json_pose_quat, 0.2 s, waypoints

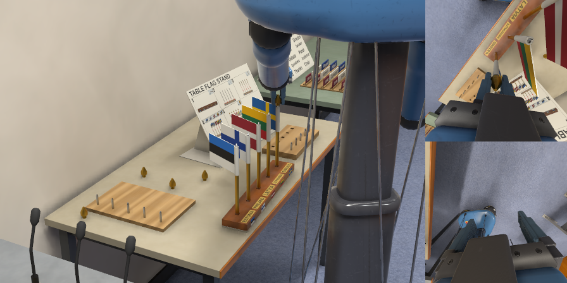R 518 -373 1033, 0 0 -100, 0 -100 0, 94. L 661 57 1060, -3 -1 -100, 5 100 -1, 24. Base. Camera -1503 552 1865, 91 -11 -40, -12 -99 -1
{"right": {"position": [0.518, -0.373, 1.033], "rotation": [0.000, 1.000, 0.000, 0.001], "gripper": 0.094}, "left": {"position": [0.661, 0.057, 1.060], "rotation": [0.013, -0.028, -1.000, 0.007], "gripper": 0.024}, "base": [0.000, 0.000, 0.000]}

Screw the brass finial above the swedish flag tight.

{"left": {"rotation": [0.012, -0.027, -1.000, 0.007], "gripper": 0.045}}
